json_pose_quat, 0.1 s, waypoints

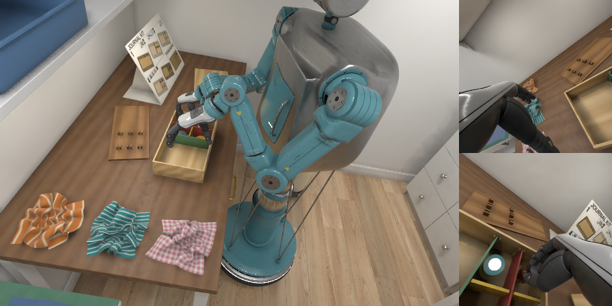R 396 -236 79, 1 0 -100, 83 -57 0, 14, tips 15 32 124, 21 60 125, 4 62 125. L 401 92 244, -1 0 -100, -100 0 1, 96, tips 15 12 123, 21 -106 124, 4 -106 125. Base. Camera 465 742 853, -20 -69 -70, -98 15 14
{"right": {"position": [0.396, -0.236, 0.079], "rotation": [0.002, 0.885, 0.466, 0.002], "gripper": 0.014, "thumb": [0.015, 0.032, 0.124], "index": [0.021, 0.060, 0.125], "middle": [0.004, 0.062, 0.125]}, "left": {"position": [0.401, 0.092, 0.244], "rotation": [0.004, 0.707, -0.707, -0.006], "gripper": 0.096, "thumb": [0.015, 0.012, 0.123], "index": [0.021, -0.106, 0.124], "middle": [0.004, -0.106, 0.125]}, "base": [0.000, 0.000, 0.000]}

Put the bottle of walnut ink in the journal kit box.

{"right": {"position": [0.396, -0.235, 0.074], "rotation": [-0.001, 0.883, 0.470, 0.000], "gripper": 0.001, "thumb": [0.016, 0.037, 0.123], "index": [0.020, 0.057, 0.124], "middle": [0.004, 0.059, 0.124]}, "left": {"rotation": [0.000, 0.707, -0.707, 0.000]}, "base": [0.001, 0.000, 0.000]}
